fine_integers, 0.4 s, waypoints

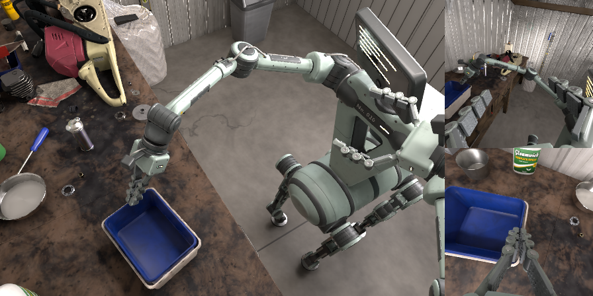R 835 -132 121, 56 16 -81, 22 -97 -4, 2. L 395 78 402, 26 -95 -18, -87 -31 39, 116. Camera 825 297 880, -29 -49 -82, -86 51 1
83539,-13244,12143,-28810,-3078,-9135,191,39547,7765,40228,16866,-8103,10155,11598

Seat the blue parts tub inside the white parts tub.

83585,-13176,11896,-28895,-3130,-9057,1192,39528,7798,40230,16863,-8102,10157,11600
